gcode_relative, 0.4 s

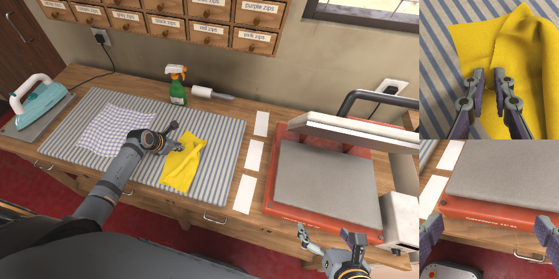R 324 -238 969, 77 17 -61, 19 -98 -4, 106. L 531 274 848, 51 -28 -82, -53 -85 -4, 12. Camera 119 19 1589, 54 16 -83, 28 -96 0

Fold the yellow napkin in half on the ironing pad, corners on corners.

T1 G91 G1 X0.0 Y0.1 Z0.0
T2 G91 G1 X-2.2 Y-3.0 Z0.0 A-0.1 B0.1 C0.0 S4.4
